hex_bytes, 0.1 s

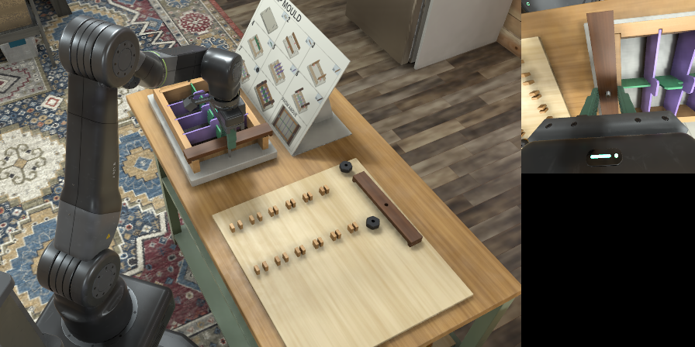R -87 990 1000, 0 100 0, -43 0 90, 33. Base. Camera 1084, 0 75 67, 100 1 0

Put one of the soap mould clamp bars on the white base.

804801819800800800C95800800800
